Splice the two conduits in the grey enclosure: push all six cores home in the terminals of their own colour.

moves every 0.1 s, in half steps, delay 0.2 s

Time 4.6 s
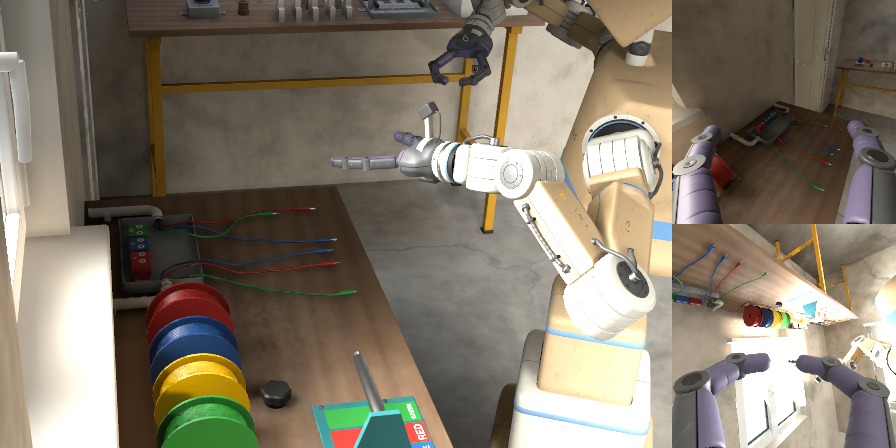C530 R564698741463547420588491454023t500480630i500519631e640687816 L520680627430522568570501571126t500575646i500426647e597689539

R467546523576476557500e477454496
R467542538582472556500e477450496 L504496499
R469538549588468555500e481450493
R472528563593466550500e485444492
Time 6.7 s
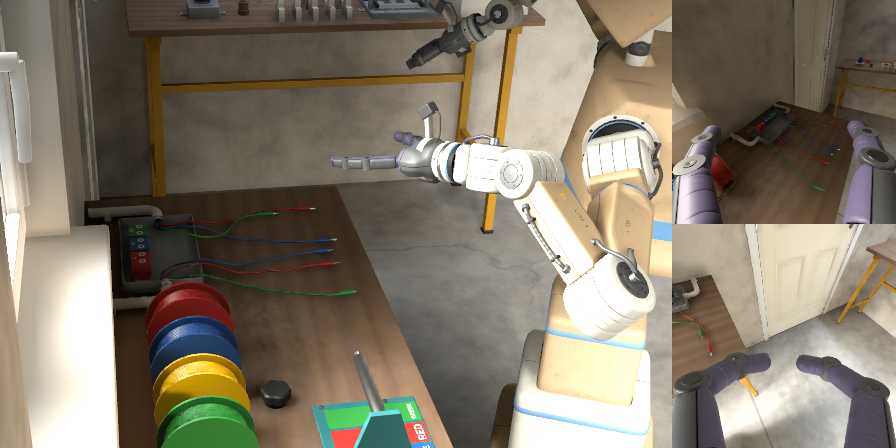C530 R548704793423557528534500594023t500480630i500519631e637650811 L520680627430522568570501571126t500575646i500426647e597689539

B516513531
B523520547
B529526559
B533529567
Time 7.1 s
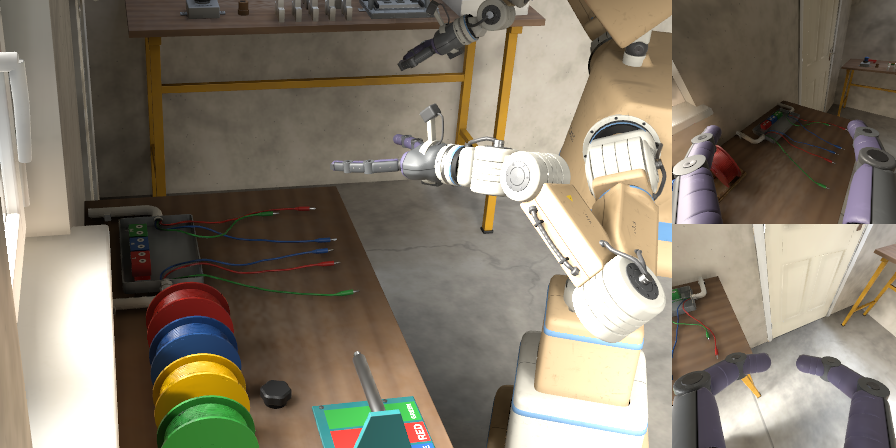C530 R540704788422557524530500595023t500480630i500519631e627650810 L519680621427522565567501574126t500575646i500426647e599689536

B535531572
B536532575
R506496499 B535531572
B531527563
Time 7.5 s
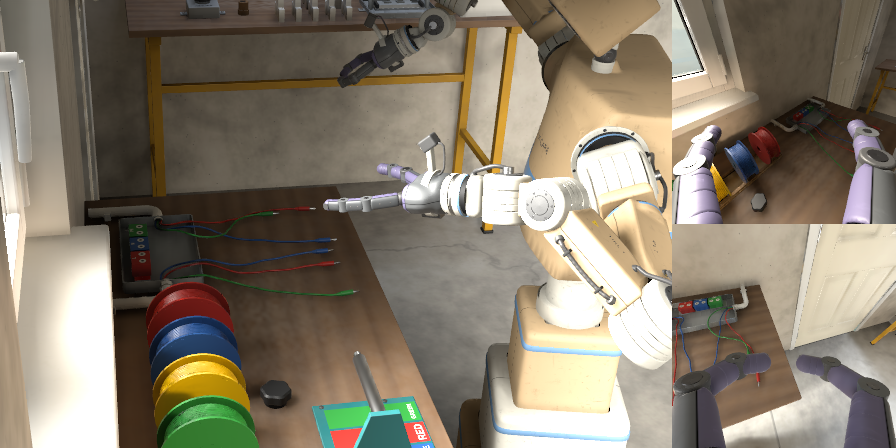C530 R505704759419558510512500599023t500480630i500519631e588650797 L515680591417522550552501585126t500575646i500426647e610689523

B526523554
B520517540
B512511525
hold
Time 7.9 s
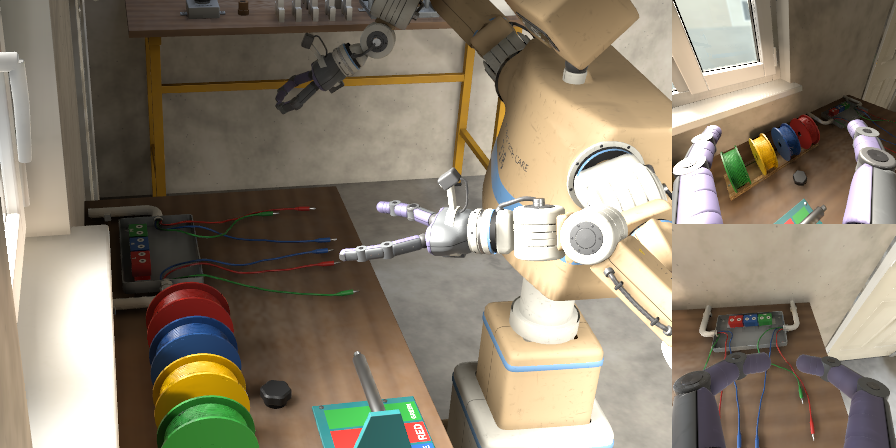C530 R474704720419558493491500600023t500480630i500519631e545650773 L518681558408522532533501594126t500575646i500426647e627690511

hold
hold
hold
hold
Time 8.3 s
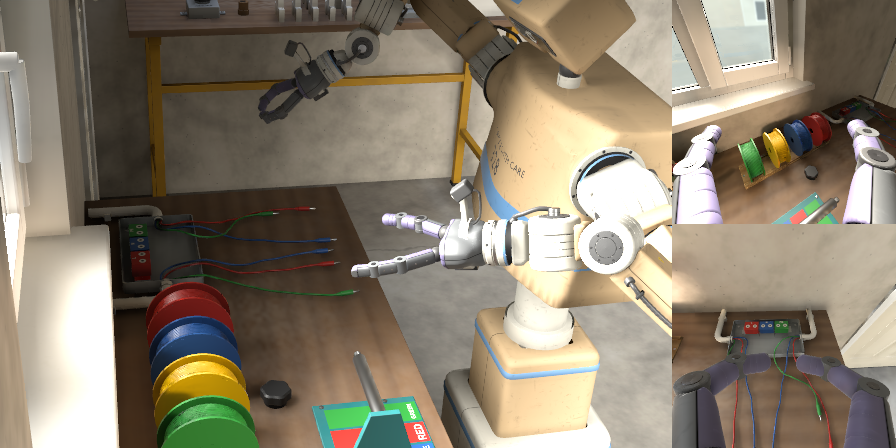C530 R471704714419557491488500599023t500480630i500519631e542650771 L520680554407522530531501595126t500575646i500426647e628689510

hold
hold
hold
R502500502 L502498502
